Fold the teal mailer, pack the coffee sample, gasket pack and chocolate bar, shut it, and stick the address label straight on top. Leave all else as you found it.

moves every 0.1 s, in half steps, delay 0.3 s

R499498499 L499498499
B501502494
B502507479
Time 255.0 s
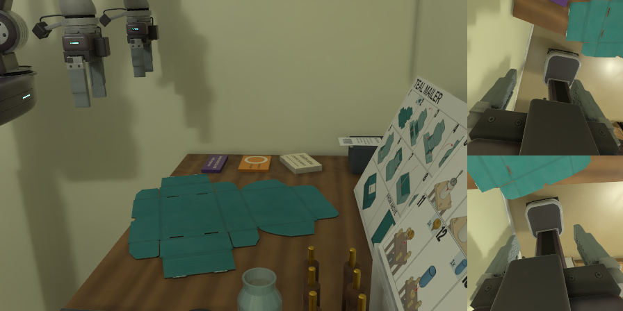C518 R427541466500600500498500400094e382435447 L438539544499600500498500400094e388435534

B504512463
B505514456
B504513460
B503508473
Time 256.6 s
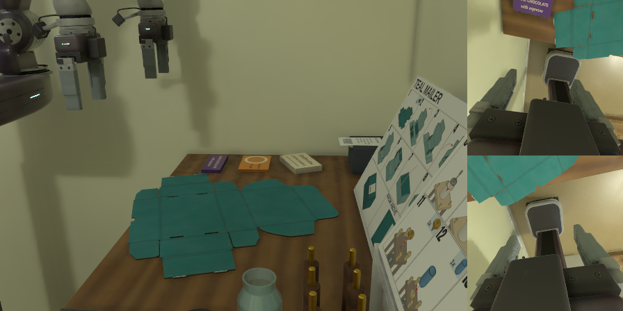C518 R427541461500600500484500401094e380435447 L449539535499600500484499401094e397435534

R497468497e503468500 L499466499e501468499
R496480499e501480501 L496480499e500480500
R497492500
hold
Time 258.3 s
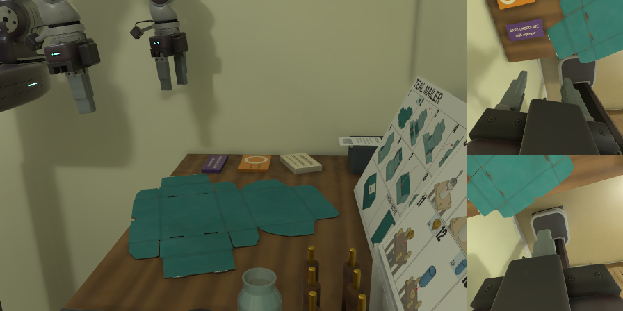C518 R429548453515599503474506404000e386433445 L461549532506600504447507415052e414439530

R513580444503514470500e577578467 L532540489504530493492
R541562459506504479500 L531540487505530494500
R574542470511490488500 L532540489505530494491
R590532477512482492500 L532540489503530494500
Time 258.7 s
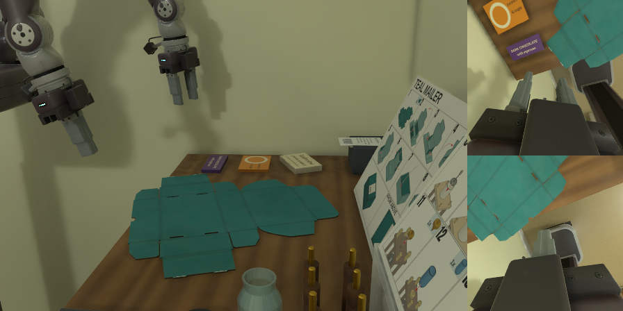C518 R431567441535594502464516408000e400447439 L469558529510599506430511429035e421447528

R594528478511480494500 L531540487503530494492
R594528478511480494500 L529540489505530494500
R595528476512480492500 L529540489505530494492
R595528476512482492500 L529542489505530494500
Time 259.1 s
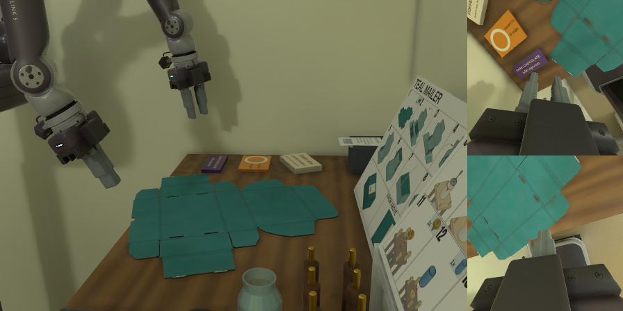C518 R447577435543590513473526407000e411458429 L476567526515599506417516447018e427455527

R594528475511482494500 L529542489504528493496
R594528475511480494500 L526546489503526494500
R595528476512480492500 L521550489504524496495
R595528476512482492500 L510554493503518497500
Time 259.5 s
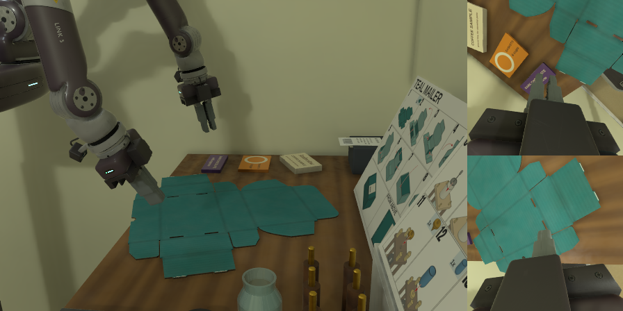C518 R468583430543586527488536407000e421470420 L483577524520598506408521468002e433464525

R592528476512482492500 L500554494501512496500
R581524480510484493500 L491548498500506497500
R571520482508486494500 L486542498
R559514483508490494500 L487534499
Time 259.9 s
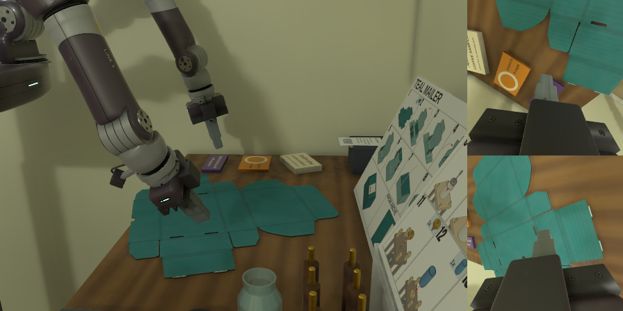C518 R488590425541581542503545411000e426490413 L487589522523597504404523483000e437474524

R531508490504494496500 L493518499
hold
hold
L496498502
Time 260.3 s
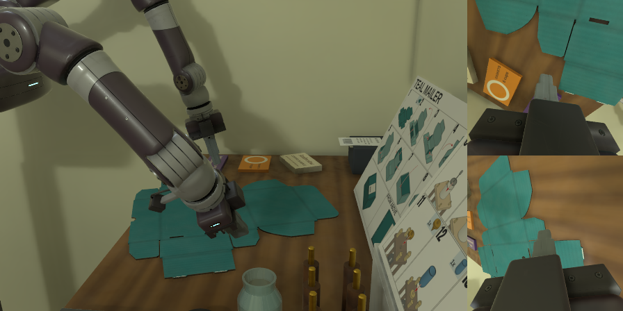C518 R502595421538577552513551415000e425514412 L485597521523597504404524484000e438480523

hold
hold
R496496502 L497498500
R496494502
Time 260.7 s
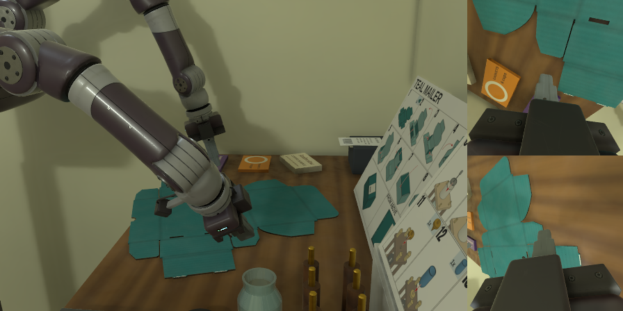C518 R503595421539577551514550415000e425515412 L485597521524597504404524484000e438480523

L496498502
hold
L497498500
hold
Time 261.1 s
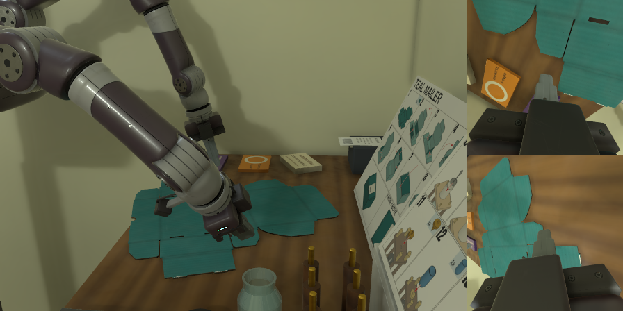C518 R503595421539576551514550415000e425514412 L485597521524597504404524484000e438480523

R497504503500508500500 L497504500
R499516501500520500500 L496516504
R497524500499526499500 L496524504
R499524499499528499500 L496526504
R497524497500522500500 L497524503
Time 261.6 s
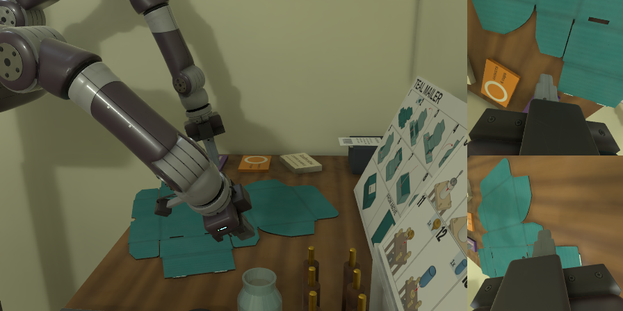C518 R503596421541576550510550414000e425512412 L484598521524597504404524484000e438481523

R497522497 L499522501
R496518499 L497518500
R497514500 L497514500
R497508500 L497506500
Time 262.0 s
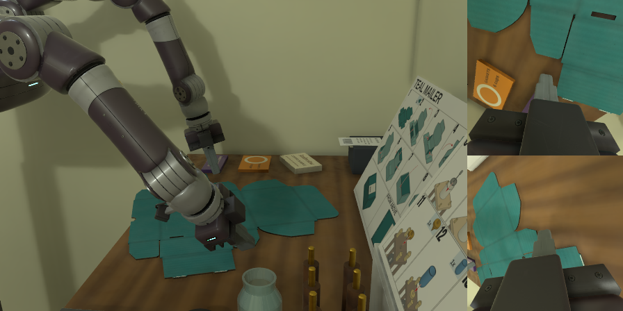C518 R503602421549576542495550414000e426511413 L484604522523597504404524484000e439486524

L499502501
hold
hold
R484500499 L497500500
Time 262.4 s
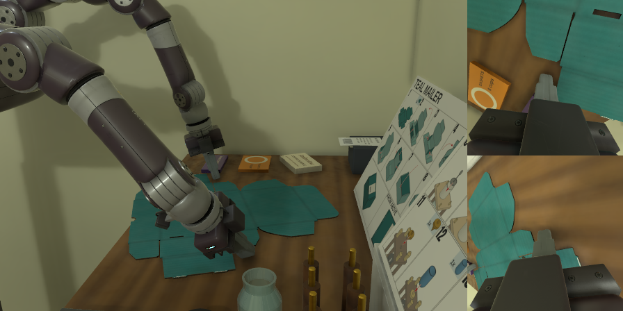C518 R503604420550576542496550414000e425514413 L484607522524597504404524484000e439488524

R472498498499502501500 L494500500
R459498497499502501500 L491498498500504500500
R453498498500502500500 L487498496500506500500
R453498498500502500500 L487496496500508500500
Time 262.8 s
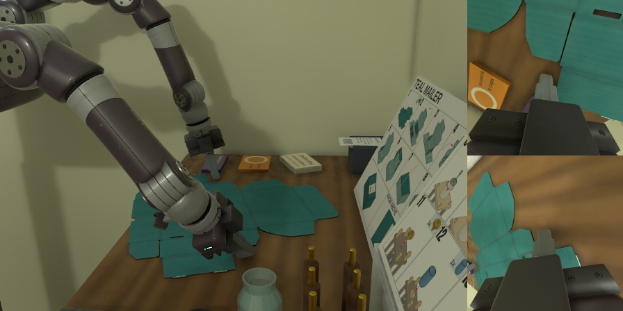C518 R501604420550576541495550414000e426510413 L484607522524597504404524484000e439488524

R453500498499504501500 L488496495500510500500
R453502498 L490498496500512500500
R455502499501502501500 L490500496500512500500
R455502499501502501500 L490500496500510500500
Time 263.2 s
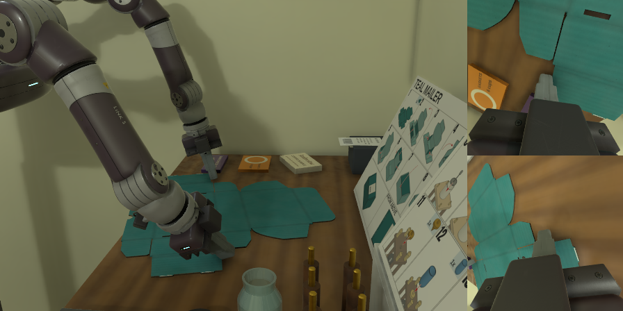C518 R491604419551576540493550414000e425502411 L482606521524597502403524490000e438487524

R455500499500502500500 L489498498500510500500
R455500499500502500500 L489498498501510499500
R456500498500504503500 L489498498501512499500
R456500498 L490498496500512500500
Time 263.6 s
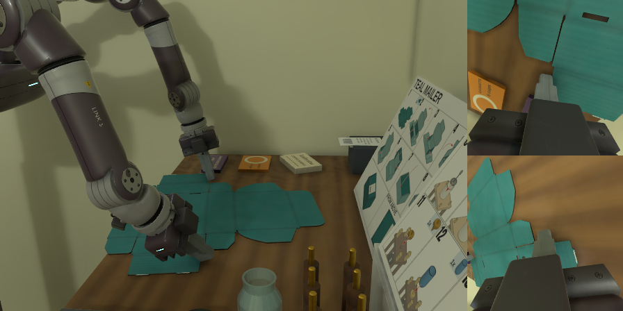C518 R482604419552576539491550414000e424497408 L480606520524597500403524498000e439486524

R456500498500502500500 L490498496500510500500
R456500498500502500500 L490500496500510500500
R456498498500502500500 L489500498500510500500
R457500499500504500500 L489500498500510500500
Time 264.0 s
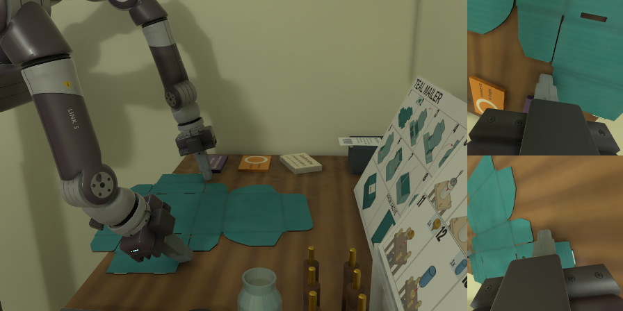C518 R474604418552577538489550414000e422495407 L479606520524597499403524506000e438486524

R459500500 L490498496500510500500
R473500500 L493498499500508500500
hold
hold
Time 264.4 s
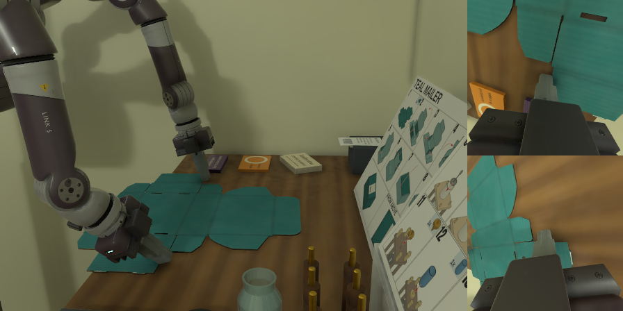C518 R464604418554576536487550414000e419492404 L477606519524597497404524514000e438485524

L497500500
R501496501 L497496500
R510474501 L501480499
R523450499503500500500 L504464493500500500520
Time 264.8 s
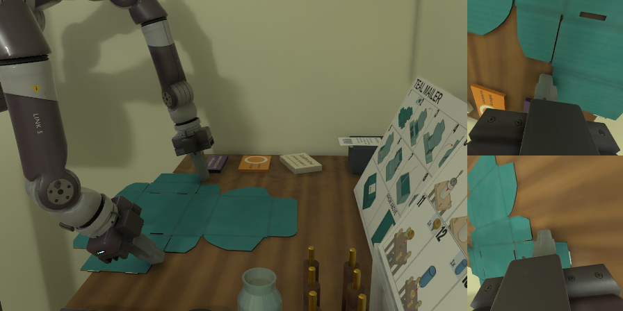C518 R463604418554576536487550414000e419492403 L477606519524597496404524516000e438485524

R538448497510500498500 L483472462500498506500
R552458496517500496500 L457488428500498511524
R557470498521500498500 L445496412502500513500
R557476498523500499500 L441498410501500514519
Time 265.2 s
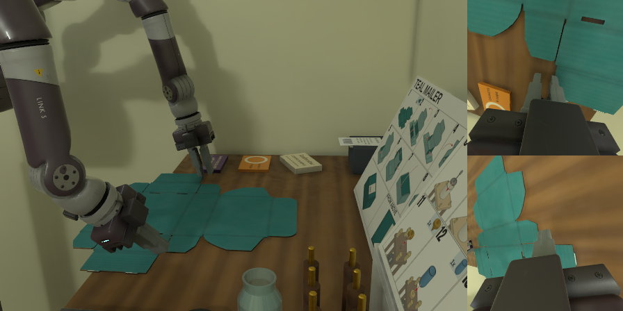C518 R468596417554575538487553416000e419486404 L476601515522597497404522515020e439479521

R551480501523502502500 L440498412501500514500
R544484505523506505500 L437498412501500514520
R537488507520508508500 L437496412501500514500
R533490509519508509500 L440498415501500514515
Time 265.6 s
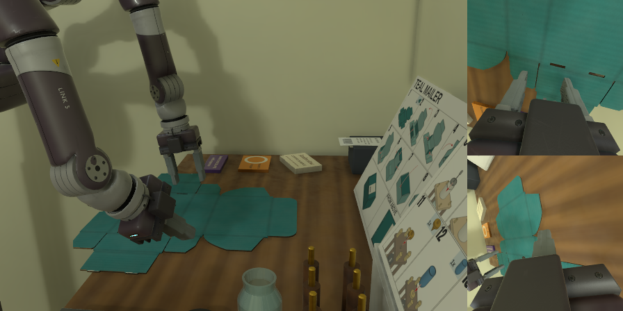C518 R480591417554568550486566426000e421490403 L465600497513599499402513515059e437477506

R530490509520508511500 L447510419499500513500
R527492509519510512500 L455522431499500510500
R527492509517510511500 L474526460499500507500
R526492510517510511500 L490524488
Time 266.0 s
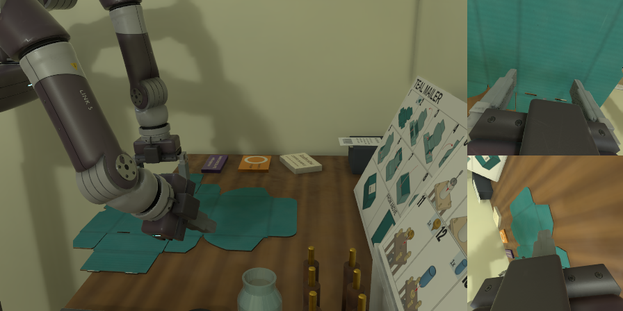C518 R488589418552564557477575438000e422496403 L453601478503600500401503515094e430478491

R526494510519510512500 L497518500
R523492510517508511500 L499510501
R513494507509506505500 L499504501
hold
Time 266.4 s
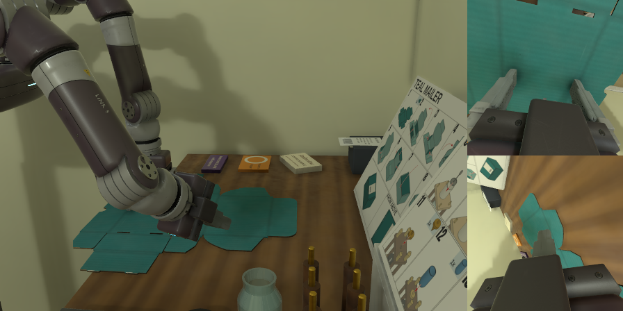C518 R494588419551560562465580451000e423502404 L450606473500600500401500515094e429483487

R499498501500500500500
hold
hold
L500502503498500490500
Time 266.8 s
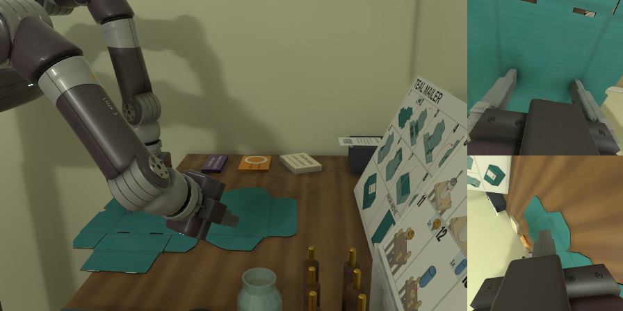C518 R496588420550559563462581455000e423504405 L450606473500600500401500515094e430483487

L502500504498500482500
L500500503498500479500
L499500501496500483500
L499502501497500486500
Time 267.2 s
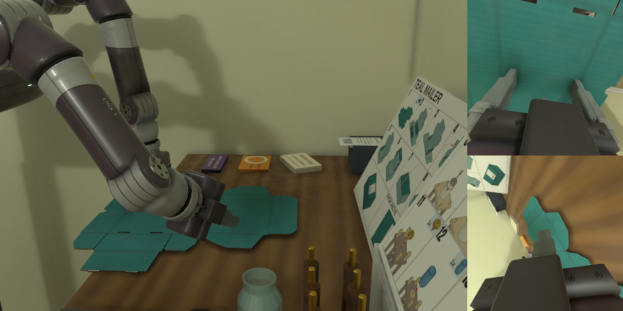C518 R496587420550559563462581455000e423504404 L450606473506600500401506515094e428482487

L497502503496500483500
Re499500501 L497500503496500478500e437522529
L497500503496500478500
L497502503496500478500
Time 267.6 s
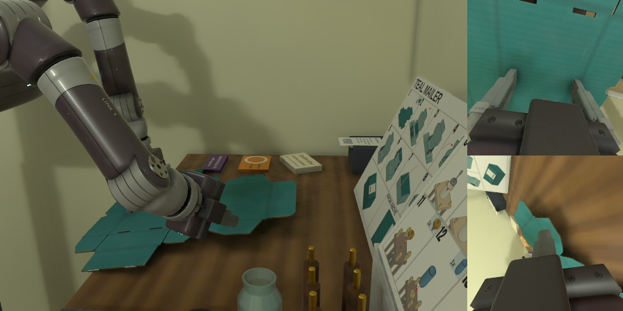C518 R496587420550559563462581455000e423505405 L450605473518598497403519515094e420483490

L496502504496498478500
R500498503 L497502506496498480500
L497500506496500480500
R500500508503500500500 L497500506496500480500e471516511
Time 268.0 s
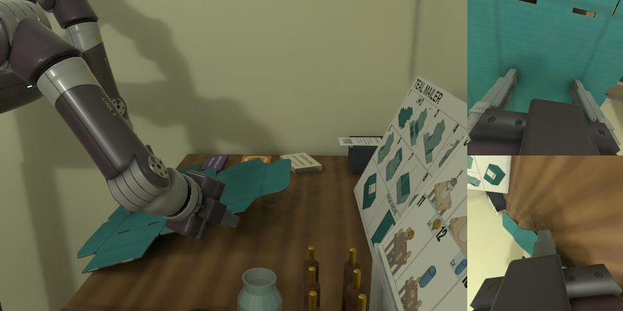C518 R496587420550559563462581455000e423505405 L449604474535594495407535514094e406487497

R503510535515500498500 L499502504498500487500
R507518563528502496500
R507524575534502496500
R506518568531500493500 L500506503500500500500
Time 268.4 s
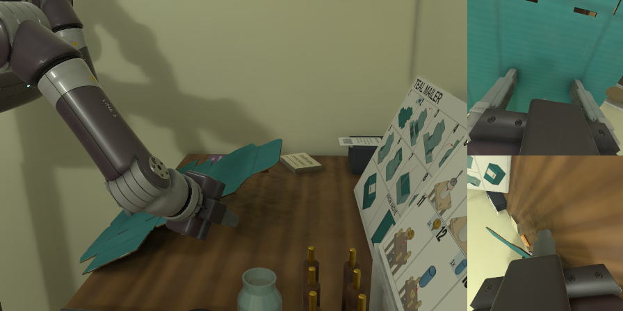C518 R497588423550555566462583459000e423508406 L448603474546589493412546513094e400490500

R499506540521500492500 L501508501502500507500
R495492514508500491500 L503512503502500515500
R495486506502500491500 L503514503502500521500
R495488506501500493500 L503514503502500521500
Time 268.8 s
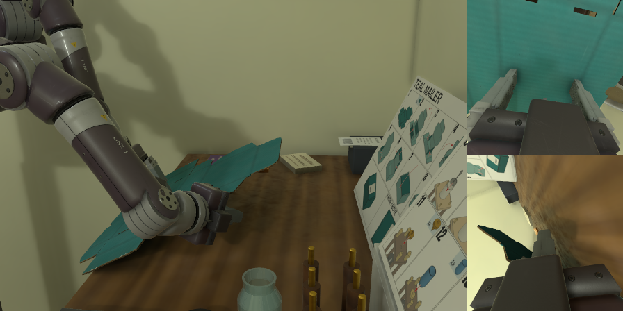C518 R498592436552539576466591477000e422521410 L449603474543590493411543513094e401489498

R495488506501500493500 L504516501504500520500
R495486506501500493500 L504516501502500518500
R493486505501500493500 L504516501502500518500
R496486504501498493500 L504516501502500518500
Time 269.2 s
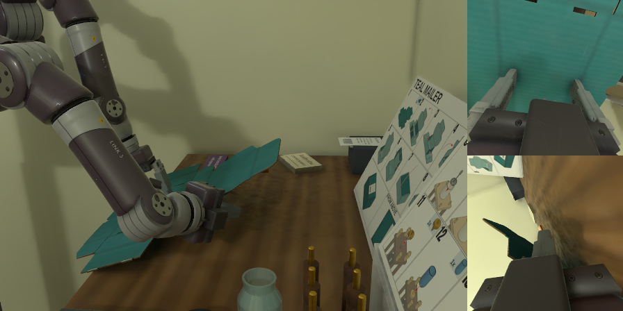C518 R497590436555535576471593479000e423518410 L449604474527596496405527514094e414484492

R496488504500498494500 L508516500501500514500
R494492503501500496500 L507516498502500510500
R496492504 L504516501500500506500
R497492503500500497500 L503516503500500503500
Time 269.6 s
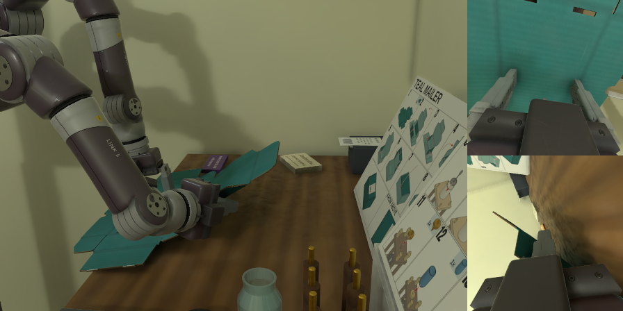C518 R496588437556531577476595479000e423516409 L449605474513599498402513515094e426481487

R497492503500498497500 L503514503500500503500
R499494504
hold
L501514501
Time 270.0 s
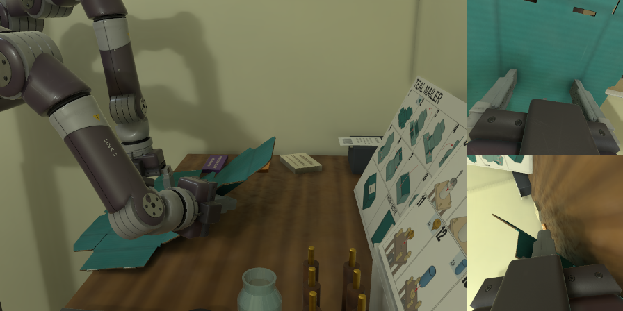C518 R496586437557530577478595479000e423515409 L449605474511599498402511515094e428481486

hold
Le497516503
Le499518504
Le497518503
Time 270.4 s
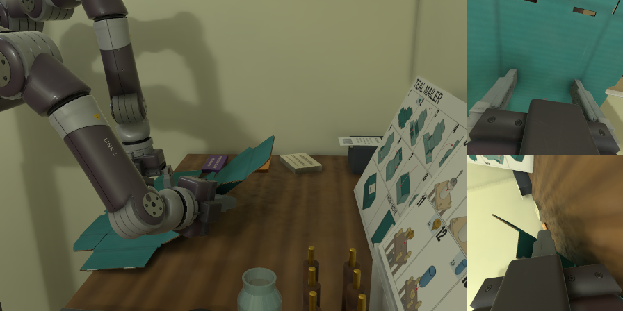C518 R496586437557529577478595479000e423515409 L449606474510599498402510514094e429481486

L503514503500500503500
R497494503500500497500 L504518504503500511500
R493486505500500494500 L503520503504500522500
R481468509495490493500 L503520500502502521500
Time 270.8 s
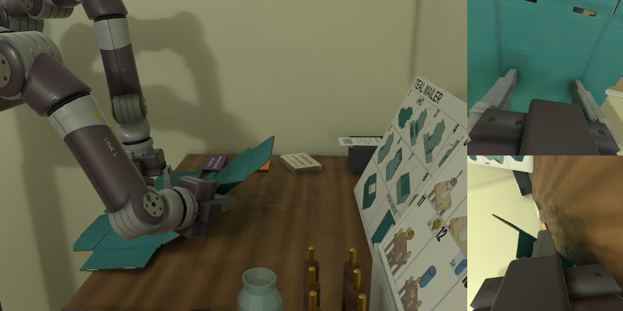C518 R496586437556529577478595479000e423515409 L449606474510600498402510515094e429481486

R467446515490478493500
R503508500501504501500 L497498500499500501500
hold
hold
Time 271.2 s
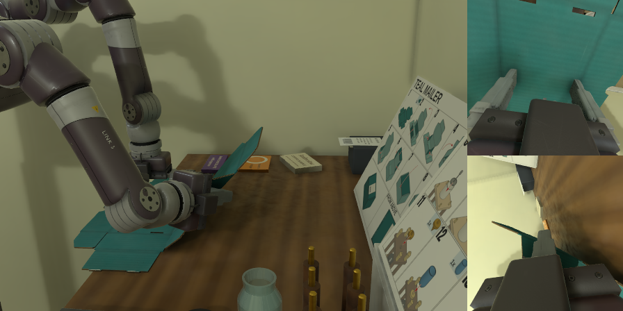C518 R492580439552530580485596475000e424507408 L450606474500600500401500514094e430483487

L499500501
hold
hold
L499504501
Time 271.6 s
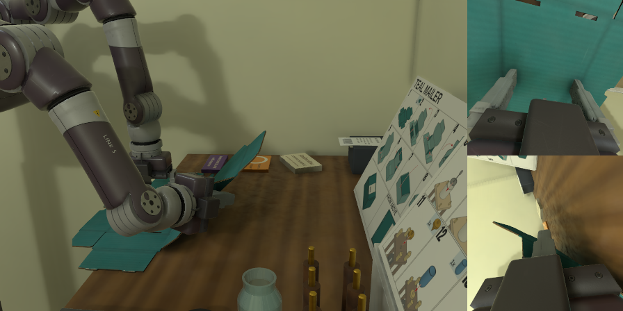C518 R495584438557528578481596479000e423513409 L449606474499600500401499514094e430483488

L499508501
L499510501
R496492504500498500500 L499512501
R479472514496490499500 L499514501
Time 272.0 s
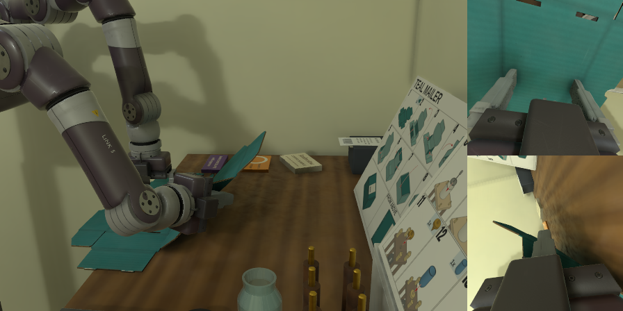C518 R494584438557528577481596479000e423513409 L449606474499600500401499514094e430483488

R463450520490482496500
R451442523487476496500
R447444522487474496500
R440452521489472498500
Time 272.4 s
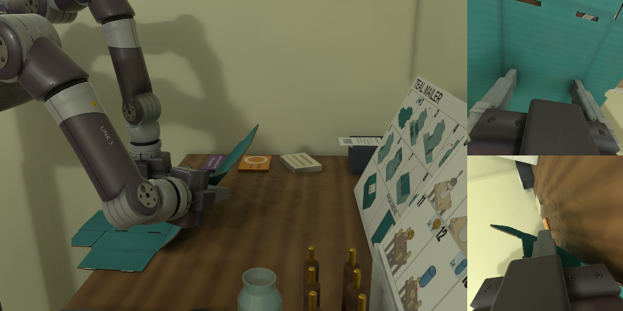C518 R490579440552530580484595474000e424505409 L449606474499600500401499514094e430483488

R434460524487474499500
R430474528482480502500
R443490526483488504500
R502506504500500503500
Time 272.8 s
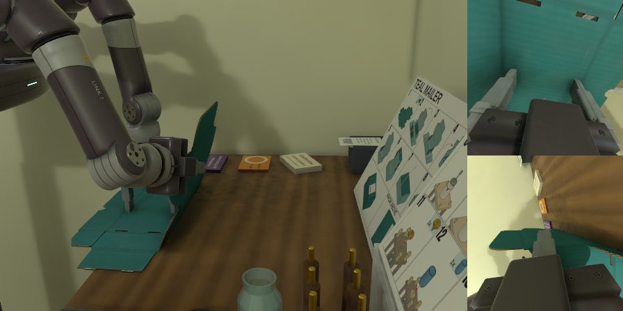C518 R478568444538537585492593463000e423488409 L449606474499600500401499514094e430483488

R557522482513512501500
R577542476514518499500
R573558477508522500500
R566568482504524501500
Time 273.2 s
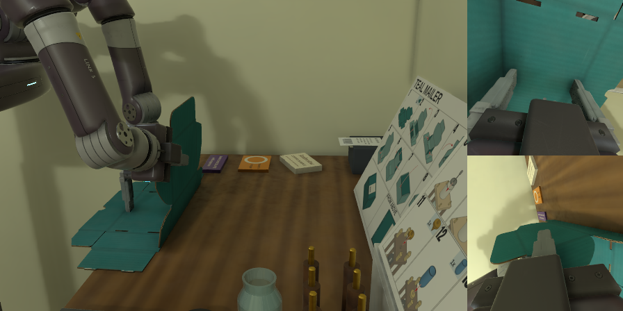C518 R477569445537539584491592461000e423488410 L449606474499600500401499514094e430483488

R563574485500526503500
R563576485499528504500
R556568486497526503500
R532540492
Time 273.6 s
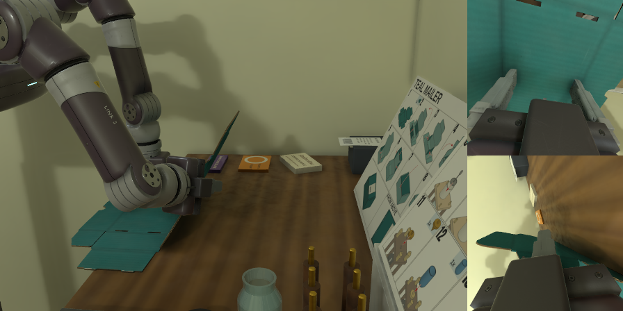C518 R492583440549536579484593467000e424508410 L449606474499600500401499514094e430483488

R511514497499508499500
hold
R501498501500502500500
hold
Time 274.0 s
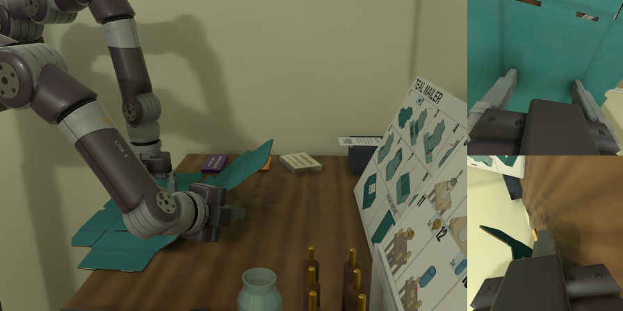C518 R500593438557538573479593469000e423520412 L449606474499600500401499514094e430483488

R500500500
L500508508
L504484534
L507462566500502500500
L512466590
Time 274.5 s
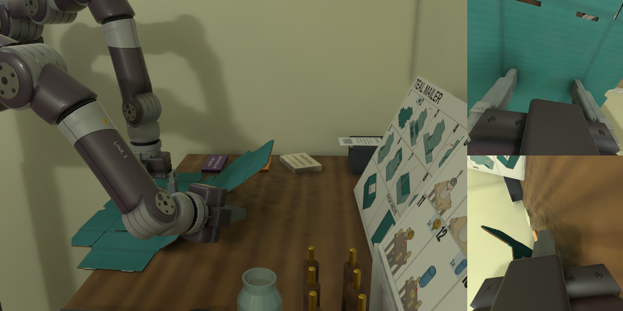C518 R500593438558537572479593469000e423520412 L449606474499600500401499514094e430483488

L514484603
L514494608501502499500
L514494608
L516494607501502499500
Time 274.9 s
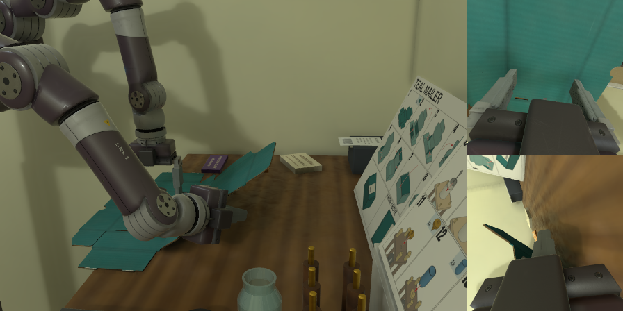C518 R500593438558538572479593469000e423520412 L452601489499600500401499515094e435476500

L516498607
L514512606
L512522593
L506524555
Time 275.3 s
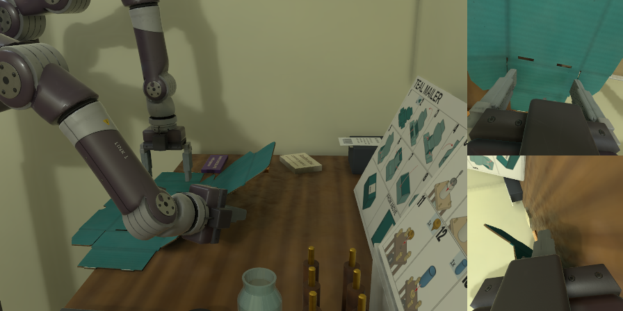C518 R500593438558538572479593469000e423520412 L456600511500600499401500517094e440474518

L501522517
R497498500 L499516501
L499510499501502499500
hold
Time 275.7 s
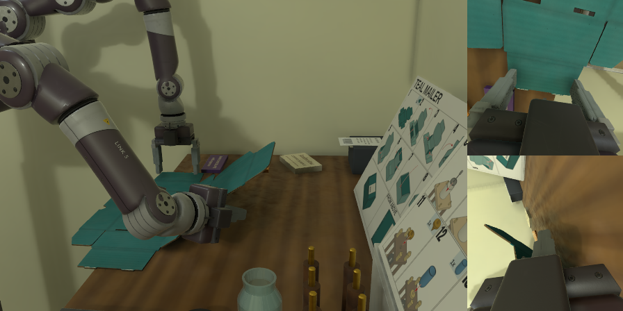C518 R500593438558538572479593469000e423520412 L458605526500600499401500517094e443479528

L499504501
hold
hold
R490486505 L499510501
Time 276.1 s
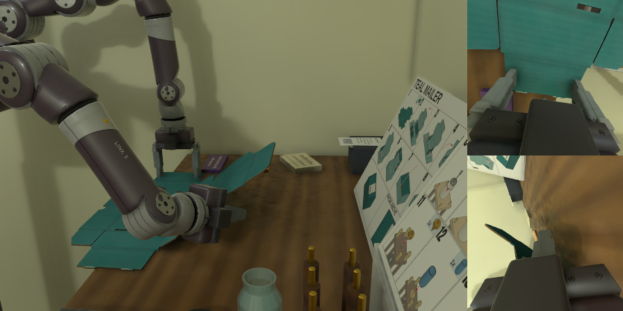C518 R500593438558538572479593469000e423520412 L458606526500600500402500517094e443480527

R481472509499496499500 L499514501
R464446516500486497500
R447424519504476496500 L499514501
R436416520504472496500
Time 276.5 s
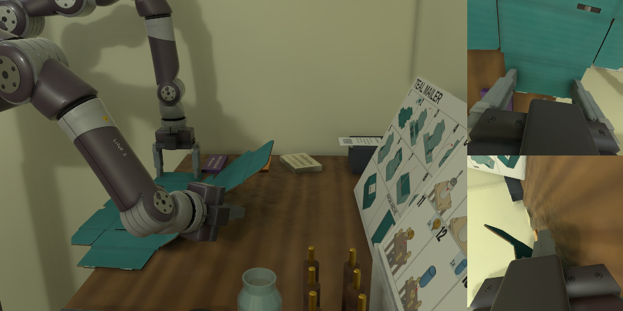C518 R498590439558537573480593468000e424515412 L458606526500600500402499517094e443480527

R427422520500470497500
R419434526493472499500
R412450530486474501500
R407472539478480507500
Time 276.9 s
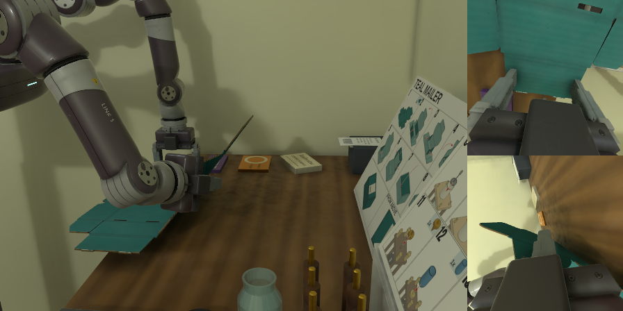C518 R485574443545535582489594466000e424496409 L458606526499600500402499517094e443480527

R407496548471484511500
R411522552466488510500
R421542553466492510500
R435560549468494508500
